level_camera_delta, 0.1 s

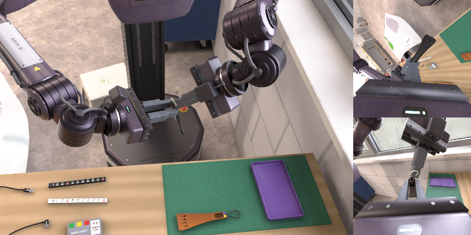R -1 577 503, 85 26 46, 44 13 -89, 17. L 23 555 501, -70 69 17, 45 61 -66, 0. Camera 836, 2 77 64, 100 -3 0

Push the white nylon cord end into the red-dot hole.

R500500501500500500483 L501500499500500500508
